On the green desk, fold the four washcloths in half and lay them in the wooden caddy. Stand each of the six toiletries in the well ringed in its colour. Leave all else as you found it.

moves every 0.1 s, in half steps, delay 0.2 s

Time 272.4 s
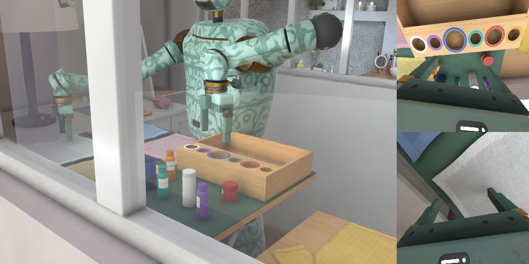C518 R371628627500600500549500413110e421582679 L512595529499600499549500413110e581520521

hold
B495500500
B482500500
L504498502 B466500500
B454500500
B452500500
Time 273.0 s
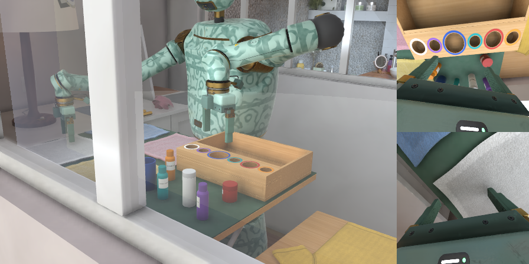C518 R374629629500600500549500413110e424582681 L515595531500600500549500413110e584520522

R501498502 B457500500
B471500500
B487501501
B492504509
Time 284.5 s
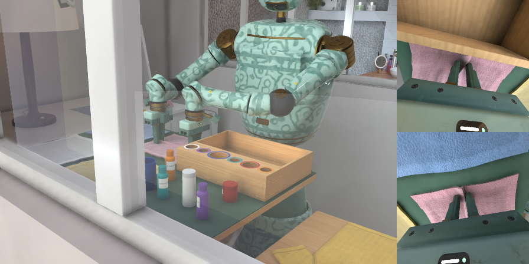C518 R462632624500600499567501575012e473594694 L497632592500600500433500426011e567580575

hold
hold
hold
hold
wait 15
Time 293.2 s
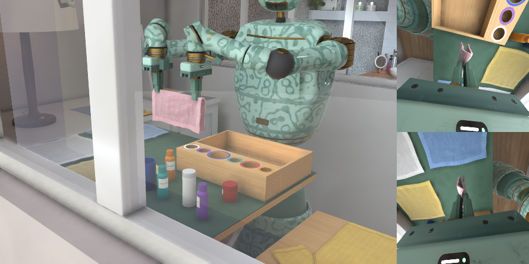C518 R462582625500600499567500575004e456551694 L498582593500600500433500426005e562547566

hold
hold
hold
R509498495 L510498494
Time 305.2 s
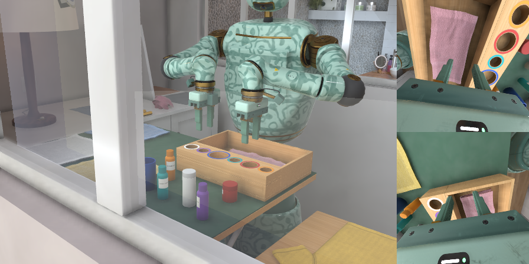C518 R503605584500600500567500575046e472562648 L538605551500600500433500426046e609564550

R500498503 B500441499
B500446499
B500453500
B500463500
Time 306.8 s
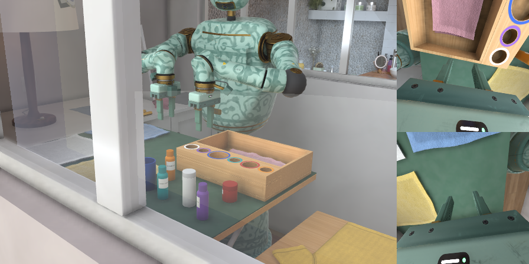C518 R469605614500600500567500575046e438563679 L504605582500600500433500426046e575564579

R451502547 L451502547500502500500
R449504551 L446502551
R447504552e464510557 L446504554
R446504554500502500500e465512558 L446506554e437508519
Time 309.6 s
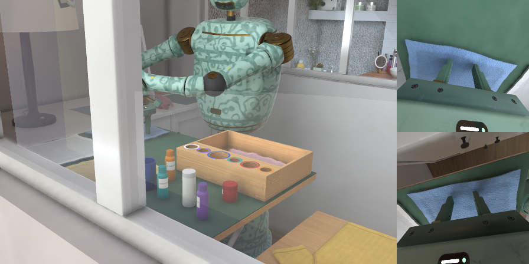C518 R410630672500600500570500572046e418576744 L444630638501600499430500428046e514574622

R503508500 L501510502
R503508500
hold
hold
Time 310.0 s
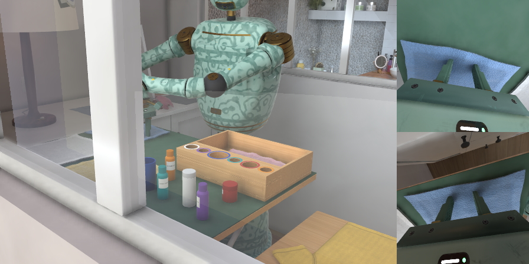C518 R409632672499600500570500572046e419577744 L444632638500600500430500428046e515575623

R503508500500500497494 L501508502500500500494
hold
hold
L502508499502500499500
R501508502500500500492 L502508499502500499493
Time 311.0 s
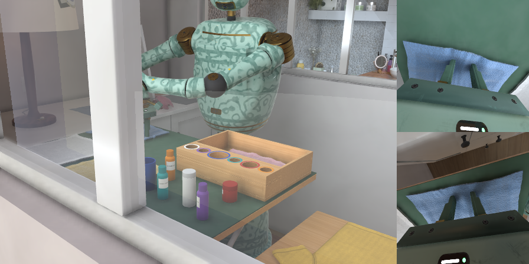C518 R410632672500600499570501572034e419577744 L444632638500600500430500429035e515575622

hold
L502508499500500497500
R501508502500500500492 L502508499500500497493
hold
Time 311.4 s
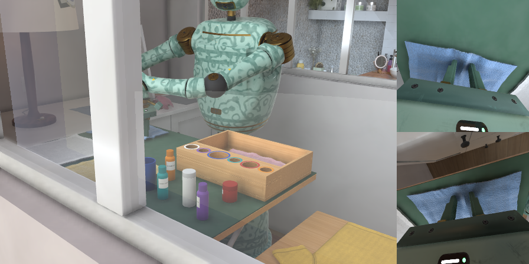C518 R410632672500600500570500572029e419577744 L444632638499600500430499429028e515576622

hold
hold
R501508502502500499493 L502508499500500500493
hold
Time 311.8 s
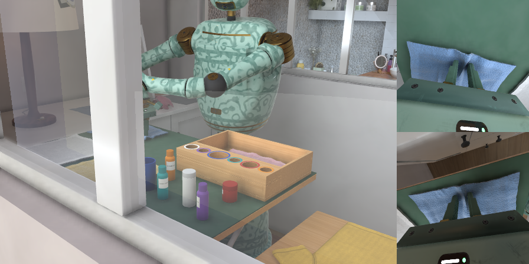C518 R410632672500600499570501572022e419577744 L444632638500600500430500429023e514575623

hold
hold
R500508500500500500493 L502508499500500500493
hold
L500508500500500497500
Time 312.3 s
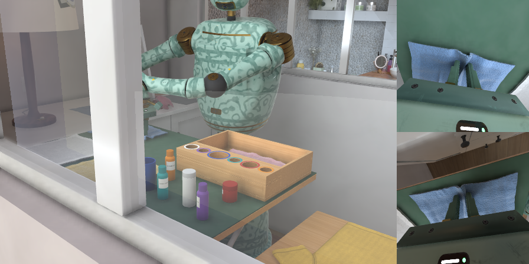C518 R410632672500600500570500572017e419577744 L444632638500600500430500429017e515575622

hold
R500508500502500499496 L500508500500500500495
L502508499500500500500
hold
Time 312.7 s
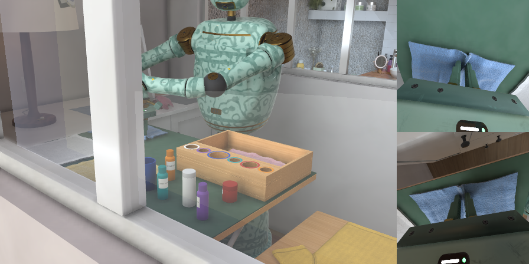C518 R410632672500600499570501572011e419577744 L444632638500600500430500429011e514575623

hold
hold
L503508500502500499490
hold
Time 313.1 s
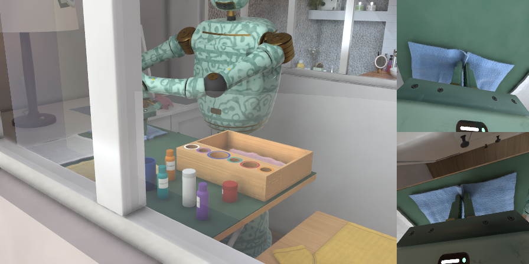C518 R410632672500600500570500572007e419577744 L444632638500600499430499429006e515575623

hold
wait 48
R500500500 L503502500
R500494500 L503496500
R499484498 L502486499
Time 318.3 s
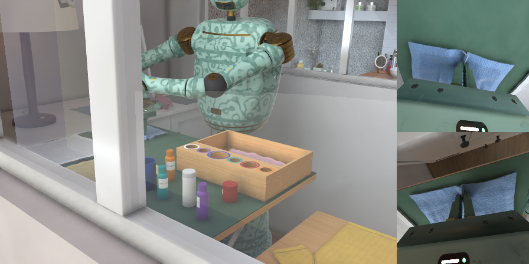C518 R410632672500600500570500572007e419577744 L444632638500600500430500429004e515575622

R500474500 L502474499
R501468502 L501466502
R501464502 L501464502
R500462500 L500464500
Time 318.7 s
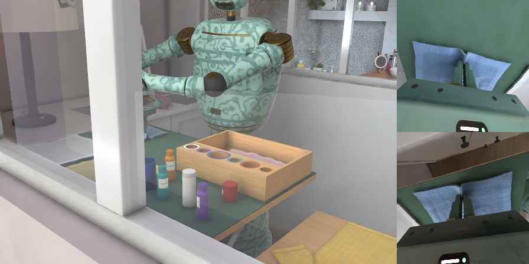C518 R410629672500600500570500572006e418576744 L444628638500600500430500429004e515574621

R500460500 L500460500
R500456500 L502454499
R502450499 L503450500
R502448499 L503448500
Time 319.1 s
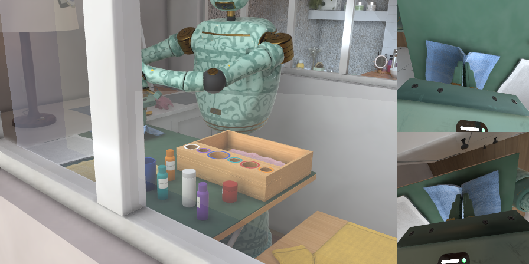C518 R410620672500600500570500572006e416572744 L444620638500600500430500429004e514571620

R503446500 L502446499
R502446499 L502446499
R502446499 L503446497
R502450499 L504450499
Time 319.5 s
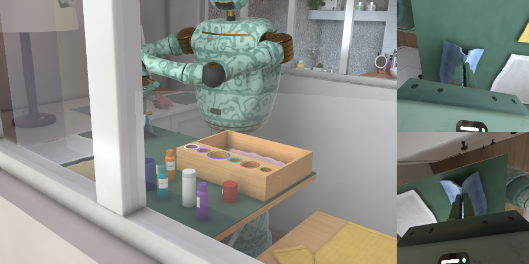C518 R410609672500600500570500572006e414566743 L444609638500600500430500429004e513565617

R502452499 L504452499500498500500
R503456497 L505456496
R505456493500498500500 L506458492
R511458488 L511460488
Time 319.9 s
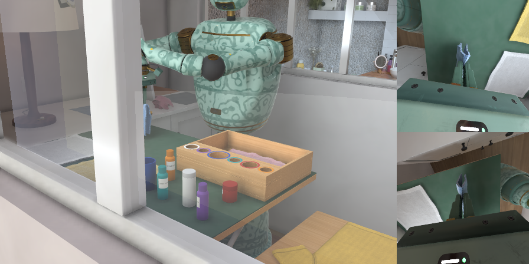C518 R410598671500600500570500572006e413560742 L445598638500600500431500428004e512558615

R514460483 L515460484499498498500
R517462480 L520462480
R519464479501498502500 L522466479
R522472476 L523472478500498500500
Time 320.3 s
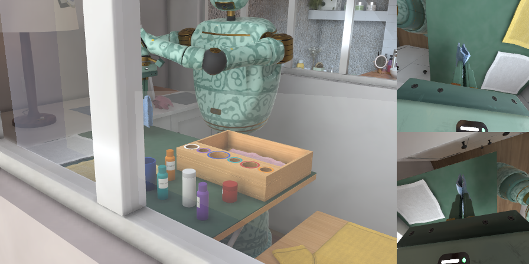C518 R412590668500600500569500572006e412554739 L447590635500600500431500427004e513552612

R522478473500498500500 L525478477
R525482471e502496465 L528482471
R530486467 L533486467
R537488461 L540488461
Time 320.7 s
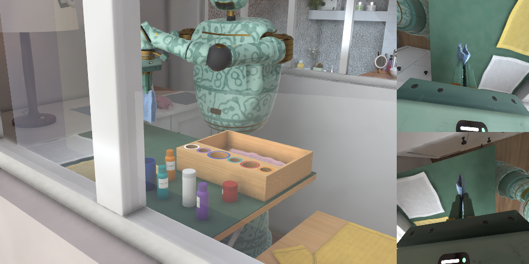C518 R417584663500600500568500573006e411550733 L452584630500600500432500427004e517548607

R545488454 L545488454500498500500e540500458
R548490449500498500500 L550490450e545502457
R550492447 L551492449e550502457
R550492447 L551492446
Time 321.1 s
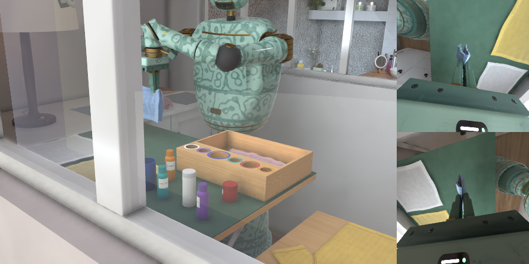C518 R425582654500600500568500573006e412548723 L460582621499600500432500426004e525547598

R550492450 L550492450
R545492454498498501500 L545494454499498498500
R539494459 L542496459
R531496469 L533496467
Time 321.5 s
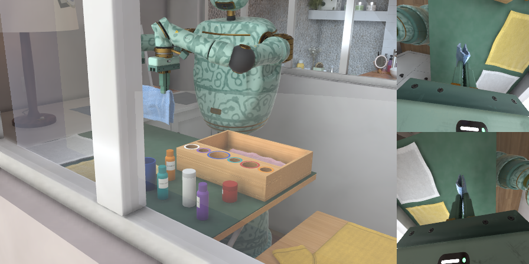C518 R435580643500600500567500574006e415546711 L470580610500600500432500426004e535547589

R523498478 L523496478
R512498490 L512498490
hold
hold
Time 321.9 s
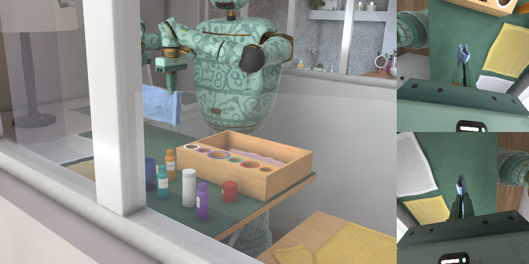C518 R441580636500600500567500574006e418544703 L477580604500600500433500426004e543546585

hold
hold
B500501500
B500507500
B500517500
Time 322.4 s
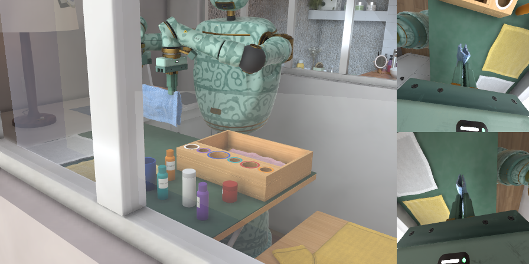C518 R441580636500600500567500574006e418544702 L477580604500600500433500426004e543546585

B500527500
B500537500
B500545500
B499551500
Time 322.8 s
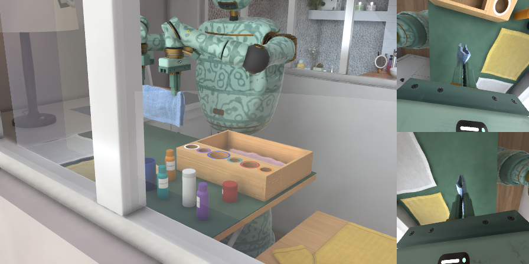C518 R445580632500600499567500574006e423544698 L481580600500600500433500426004e548546581

B499556500
B500559500
B500560500
B500558500
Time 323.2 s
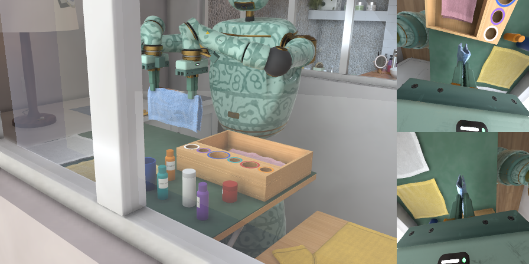C518 R461580618500600500567500574006e439544684 L497580586500600500433500426004e564546567

B500554499
B500549499
B499542500
B499534500
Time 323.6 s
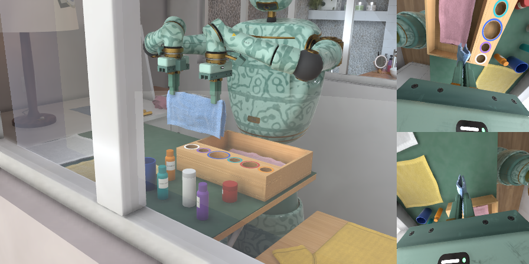C518 R480580601500600500567500574006e457544668 L516580569500600500433500426004e582546550

B500524500
B500514500
hold
hold
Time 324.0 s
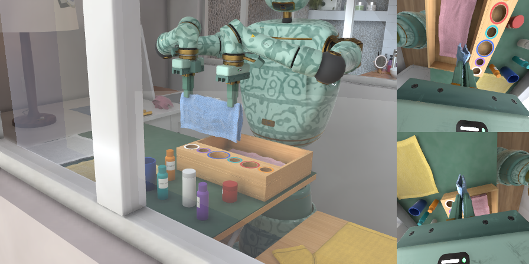C518 R492580592500600500567500574006e468544658 L527580559500600500433500426004e593546540

hold
hold
hold
hold
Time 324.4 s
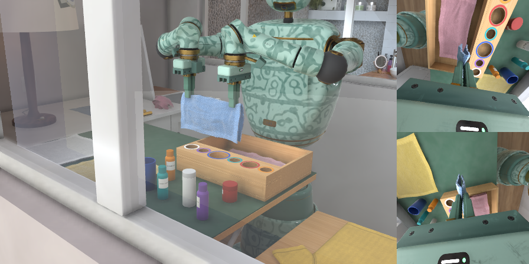C518 R492580591500600500567500574006e469544657 L527580559500600500433500426004e594546540

hold
hold
hold
R511498491 L511500491
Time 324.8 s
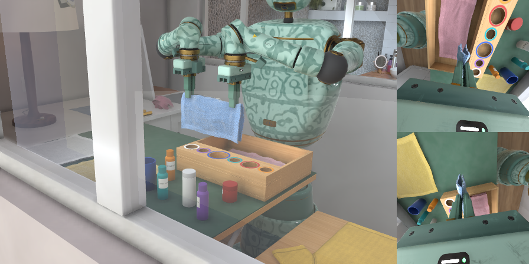C518 R492580591500600500567500574006e469544657 L527580559500600500433500426004e594546540

R520500480 L520500480
R531500471 L532500470
R536500465 L537500463
R540500461 L540500461
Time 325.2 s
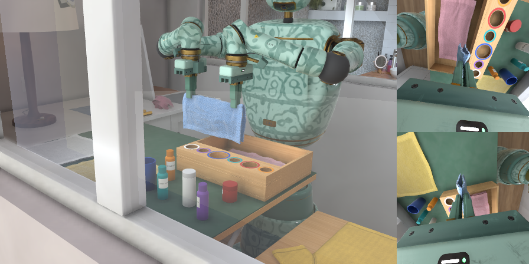C518 R494580589500600500567500574006e470544655 L529580557500600500433500426004e596546539

R542500459 L542500459
R543500461 L542500459
R540502464 L540500464e541510489
R535504467e528508465 L537504466
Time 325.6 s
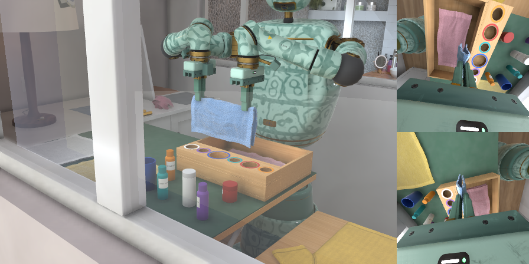C518 R502580581500600500567500574006e476543646 L537580549500600500433500426004e605547535

R535506470e528510465 L535506467
R535510470 L535510470
R534512472 L534512472
R526512478 L527512477
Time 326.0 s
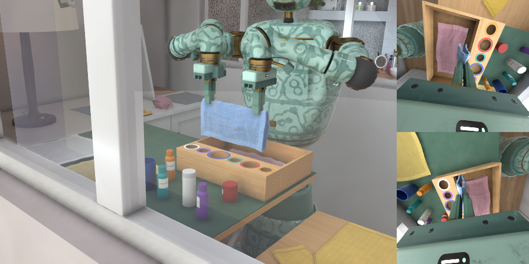C518 R510581573500600500567500574006e482544638 L545581541500600500433500426004e613549533

R518514484 L518514484
R508516491 L507516489
R499520493 L501518492
R495522491 L496522493
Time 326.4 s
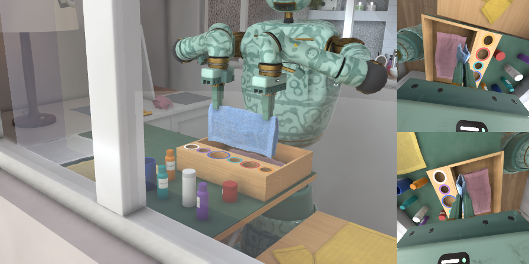C518 R515584568500600500567500574006e487545633 L551584536500600500433500426004e620552532

R492524491 L494524490
R492524491 L492524491
R492524491 L492526491
R495524494 L494524492
